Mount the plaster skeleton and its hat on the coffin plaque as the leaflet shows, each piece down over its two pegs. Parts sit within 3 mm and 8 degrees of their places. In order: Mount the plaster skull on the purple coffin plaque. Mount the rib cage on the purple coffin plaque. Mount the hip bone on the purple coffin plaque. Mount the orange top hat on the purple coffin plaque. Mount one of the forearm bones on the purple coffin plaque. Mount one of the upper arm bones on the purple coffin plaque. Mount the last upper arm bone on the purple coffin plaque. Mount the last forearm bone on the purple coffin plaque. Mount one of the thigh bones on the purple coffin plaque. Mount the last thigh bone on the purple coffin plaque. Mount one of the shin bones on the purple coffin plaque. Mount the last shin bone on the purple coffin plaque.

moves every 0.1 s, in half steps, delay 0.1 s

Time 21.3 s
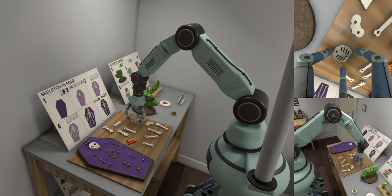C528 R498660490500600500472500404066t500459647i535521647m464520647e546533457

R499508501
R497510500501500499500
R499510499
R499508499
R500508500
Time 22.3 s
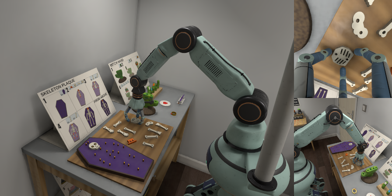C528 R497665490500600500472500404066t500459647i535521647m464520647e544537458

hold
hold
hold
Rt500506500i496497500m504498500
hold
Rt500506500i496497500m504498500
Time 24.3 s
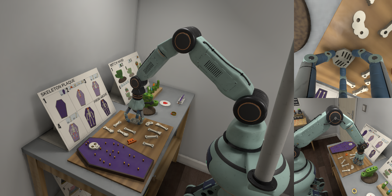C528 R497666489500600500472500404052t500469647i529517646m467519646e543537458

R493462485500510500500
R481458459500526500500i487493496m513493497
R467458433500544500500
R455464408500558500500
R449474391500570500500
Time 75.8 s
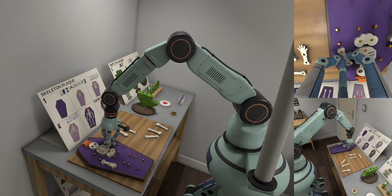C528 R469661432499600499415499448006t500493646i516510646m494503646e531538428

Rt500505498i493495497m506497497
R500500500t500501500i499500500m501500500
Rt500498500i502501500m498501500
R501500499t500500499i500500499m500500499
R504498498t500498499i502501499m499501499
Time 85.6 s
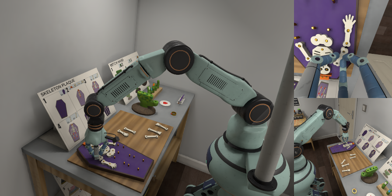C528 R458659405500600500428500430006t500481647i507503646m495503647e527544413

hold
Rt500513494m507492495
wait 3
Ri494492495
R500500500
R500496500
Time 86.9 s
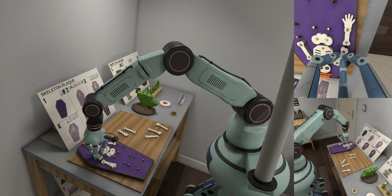C528 R458658405502600502428503431006t500481647i507503646m494504647e527545413

R500506500
R500504500
R500502500
R500504500
hold
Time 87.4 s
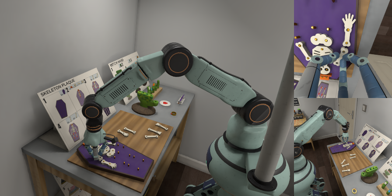C528 R458659405502600503428504431006t500481647i507503646m494503647e527546412

R500504500
R500504500
R500506500
R500508500
R500506500
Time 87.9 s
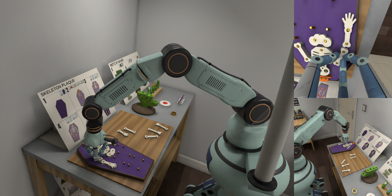C528 R458661405502600503428504431006t500481647i507503646m494503647e526547412

R500504500
hold
R500504500
hold
hold
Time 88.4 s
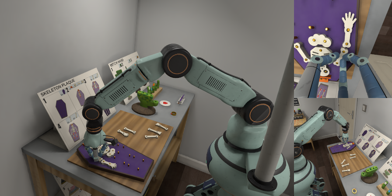C528 R458661405502600503428503431006t500481647i507503646m495503646e526547412

Rt500510496i496495497m504494497
R500502500t500503499i499498499m501498499
R501500499t500499500i501501500m499501500
Rm499500500
R503498497t500498500i502501500m498501500
R503498497t500496500i504502500m496502500
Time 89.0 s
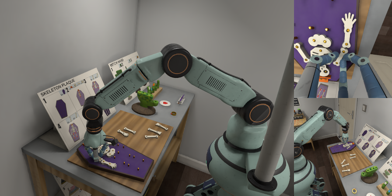C528 R458661405502600503428503431009t500479647i508504646m494504647e526547412

Rt500492499i512507500m485508499
Rt500495499m487507500
Rt500500499i507505500m491505500
Rt500502501
R501498501
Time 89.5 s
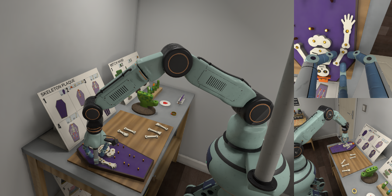C528 R458661405502600503428504431031t500474646i519511646m481512646e526547412

R500492500t500503500
R500484500500500503500
R504472507500502508500
R510464518499508516500t500499500i501501500m499500500
R522460543496518527500
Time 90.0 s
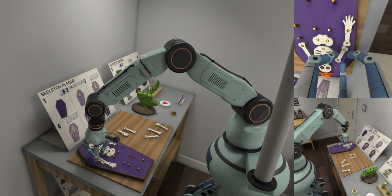C528 R459656406497600503427500432029t500477646i519511646m480512646e528543413

R536460573497530535500
R545466598495540537500
R551480615494548530500
R552502622492552514500
R551522623490552496500
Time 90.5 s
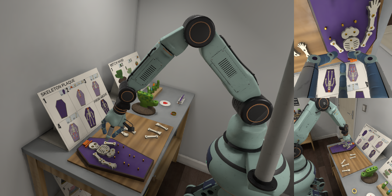C528 R470648431470595504411473462032t500476647i520512646m479512646e543523424

R547536619488550480500
R542540609487548471500
R530540581488536466500
R518536553491522469500
R509526525494510480500
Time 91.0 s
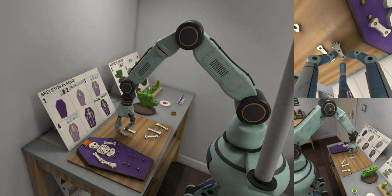C528 R481658459493600502400493504032t500476647i520512646m479512646e541529439

R503516508498504490500
hold
hold
hold
R500502500
R499506501
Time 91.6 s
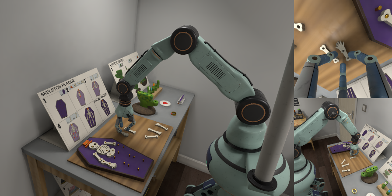C528 R482661461500600500400500507032t500476647i520512646m479512646e538534442

R499510501
R497510500
R497508500
R499508501
R499510501
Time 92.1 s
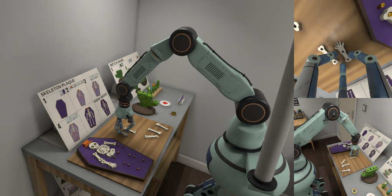C528 R481663461500600500400500507032t500476647i520512646m479512646e537536442

R499510501
R500510500
R500510500
R500510500
R500508500
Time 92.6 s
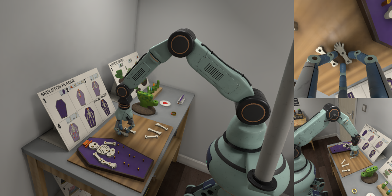C528 R481666461500600500400500507032t500476647i520512646m479512646e535538443

hold
R500506500499500499500t500505500i497498500m504498500
hold
hold
Rt500505500i497498500m504498500
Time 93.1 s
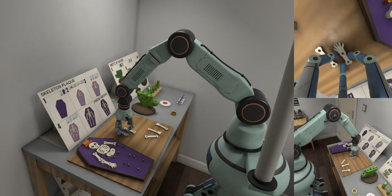C528 R481666461500600500400500507028t500478647i518511646m480511647e535538443

Rt500505500i497498500m504498500
Rt500505500i497498500
Rt500506500i500500501m505497500
Rt500501500i501500500
Rt500500499m506497499
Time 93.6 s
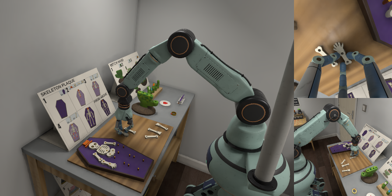C528 R481666461500600500400500507023t500483648i516510647m481511647e535538443

Rm507496499
hold
hold
Rm507497499
hold
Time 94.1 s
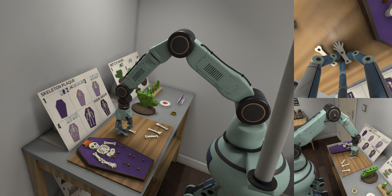C528 R481666462499600501400499507022t500483647i518510647m482509648e535538443

Rm508496499
hold
Rm509496498
Rm509495498
Rm510495498
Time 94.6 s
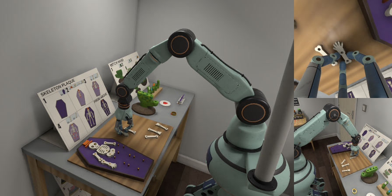C528 R481665462499600501400499507021t500483647i518510647m483509649e535538443

hold
Rm511495497
R500500500500500500500
Rm511494497
Rt500501500i498499499m504498498
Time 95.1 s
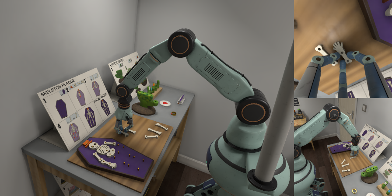C528 R481665462499600501400499507017t500483647i518510647m489506648e536538443

Rt500503499i494497498m504498497
hold
Rt500503499m504499498
hold
R500502500t500500499i496499499m500502500
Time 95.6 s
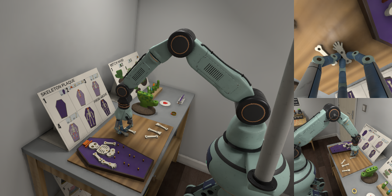C528 R481665462499600501400499507011t500485646i517509647m493502646e536538443

R499506499500498500500t500496500i499500499m494505500
R500506497499494499500t500494501i500501500m490508501
R503504497499492499500m490508501
R501504499499494499500t500496501i501500500m492507501
R501504499499496499500m494505500
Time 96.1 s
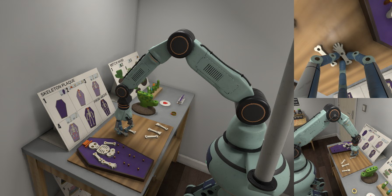C528 R481666461500600500400500503021t500481646i516510646m485508646e535538443

hold
Ri502499501m497503501
Rt500503501i498497501m501500501
Rt500504501m502499501
Rt500505500i496497500m503498500
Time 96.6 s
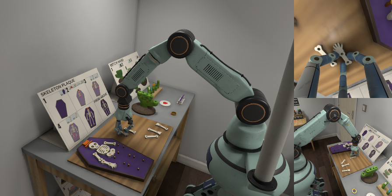C528 R481666461500600500400500502024t500481647i516510646m481511646e535539443

Rt500507499i500499499m505497499
Rt500501499m505497500
hold
Rm504498500
Ri500499500m505498500
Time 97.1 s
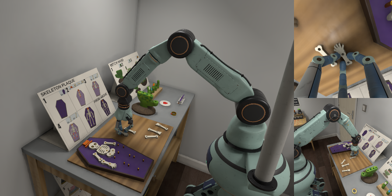C528 R481666461500600500400500502019t500483647i516511647m485508647e535539443

Rm505498500
Rm505498500
Rm506497500
Rm506497499
Rm507497499
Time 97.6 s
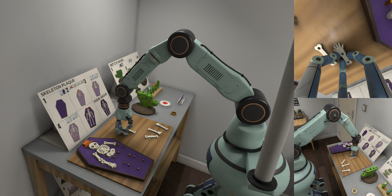C528 R480666462500600500400500502018t500483647i517510647m488506648e535538443

Rm508496499
hold
Rt500504499i495497498m507497496
Rt500507497i491494496m511495493
Rt500510495i487492493m514493490
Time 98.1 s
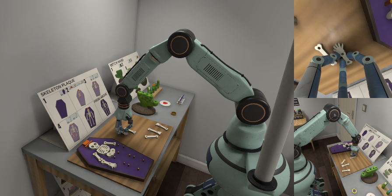C528 R481666461500600500400500502013t500484646i516510647m493504647e535538443

hold
Ri488492494
Rt500505498m511497494
hold
hold
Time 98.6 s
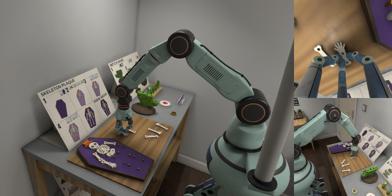C528 R481666461500600500400500502007t500489644i515509646m494500645e535539443

R500494500
R501484499
R501472493500498500500
R501462484500496500500
R502460460500490500500
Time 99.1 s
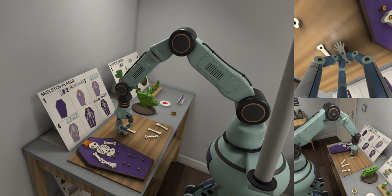C528 R481662460500600500400500501007t500489644i515508646m494500645e536536443

R504462435500482500500
R508470411501478499500
R509482398501476499500
R506496406499476499500
R504506424499480499500
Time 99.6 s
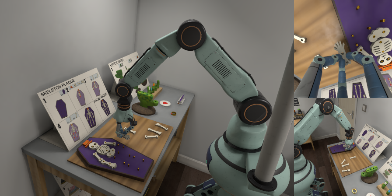C528 R483654439500600501402500482007t500489644i515508646m494500645e540527432

R505512452499488499500
R502512477499494501500
R500508492
R500504497
hold
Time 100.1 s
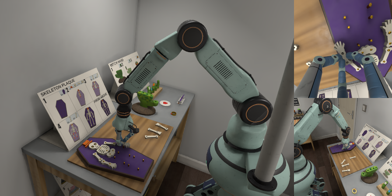C528 R483656429500600500403500474007t500489644i515508646m494500645e539527426

hold
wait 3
R500502500499500499500
R499504501497502500500
R499506501496504502500
R500506503494504500500
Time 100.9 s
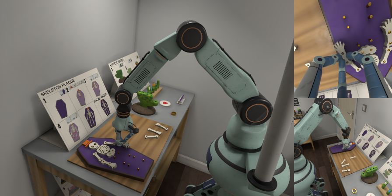C528 R483657429500600499403499475007t500489644i515508646m494500645e539528427

R500506503
R499508501
R500508500499500501500
R501508499
R500506500
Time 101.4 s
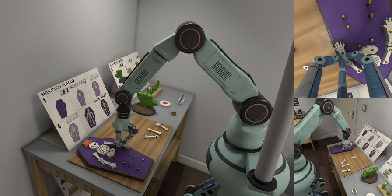C528 R483659430499600496403498476007t500489644i515508646m494500645e538529428

R500508500
R500508500
R500508500
R500508500
hold
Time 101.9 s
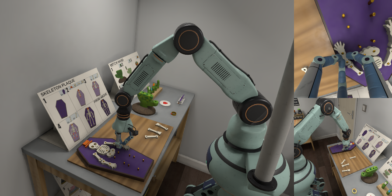C528 R483661429499600496403498476007t500489644i515508646m494500645e537530428

R500502500
hold
hold
R501502501t500503498i489494495m509498495
R503500503t500496500i496498498m499504499
R504500504t500489502i504502500m488510501
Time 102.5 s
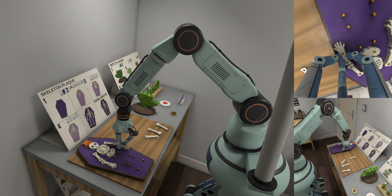C528 R483661430499600496403498476007t500489644i515508646m494500645e537531428

R503498506t500487503i506504501m485512502
Rt500490502i506503501m484512503
Rt500493501i505502500m490507501
Ri502501500
Rt500499500m496503501
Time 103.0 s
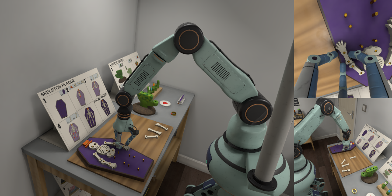C528 R484661430499600496403498476034t500475647i522513647m479512646e537530428

Rt500501500i499500500
R500494500m498502501
R500486500
R503476506502502507500m501499500
R506468514503504517500t500503500i498498500m504497500
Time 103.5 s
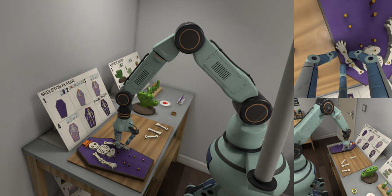C528 R484660430499600496403498476037t500475647i522513647m476514647e538529428

R511464538506506525500t500503499i496497499m504497499
R517468563508510530500t500502500i498499500m503498500
R523482586509514525500t500503499i496498499m504498499
R524500600509516514500t500499500i500501500m500500501
R521518603503516494500t500499500i501500500m500500501
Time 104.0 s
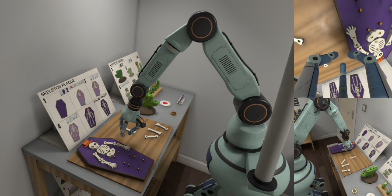C528 R487652444478597503404478483029t500478646i519511646m480511646e548519433

R518532594495514476500m499500500
R512536572494512469500
R507532548492508470500t500501500
R503522523494504480500
R503514508498502490500
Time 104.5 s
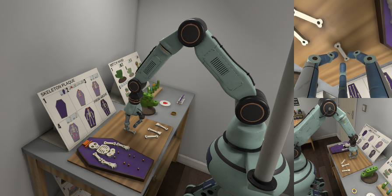C528 R491659466496600501400496495029t500477646i520511646m480511646e543528445

R501506501500500497500
hold
hold
hold
R500504500
R500510500
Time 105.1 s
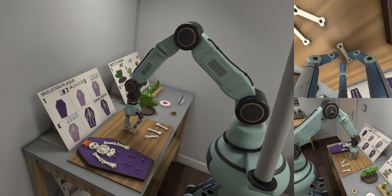C528 R492661467500600500400500496029t500478646i520511646m480511646e542531446

R500512500
R500512500
R500510500
R500510500
R500512500
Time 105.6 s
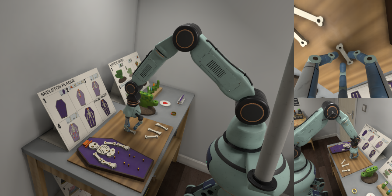C528 R492664467500600500400500496029t500478646i520511646m480511646e540533446

R500512500
R500508500
R501506499
hold
hold
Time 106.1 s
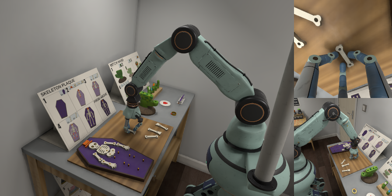C528 R492666467500600500400500496029t500478646i520511646m480511646e539534447

Rt500504500i497498500m504498500
hold
Rt500504500i496498500
Rt500504500i496498500m505498500
Rt500504500i496498500m505498500
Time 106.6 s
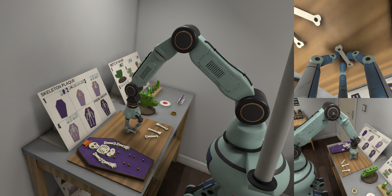C528 R492666467499600500400500496023t500482646i517509646m481510647e540534447

Rt500504500i496498500m505498500
Rt500504500i496498500m506497499
Rt500499500i501500500m506497499
Rm507497499
R501504499m506497500
